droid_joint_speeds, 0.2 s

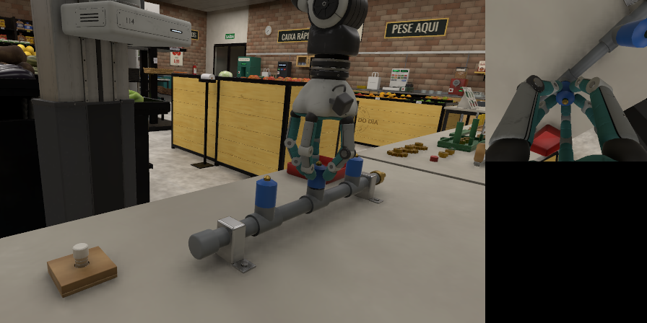R joints 14 75 53 0 53 -168, 736 -166 97, 0 0 -100, -90 44 0, 27, tips 0 -24 146, 21 -7 146, 12 16 147, -12 17 147, -22 -7 147. Torso joints 823. Camera 874 -692 243, -46 85 -26, 87 49 6

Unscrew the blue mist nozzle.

[-0.01, 0.02, -0.03, 0.00, 0.03, 0.16, 0.83, 0.000, -0.009, -0.002, 0.000, 0.000, 0.000, 0.003, 0.007, 0.004, 0.000, 0.006, 0.000, 0.000, 0.000, 0.000, 0.000]
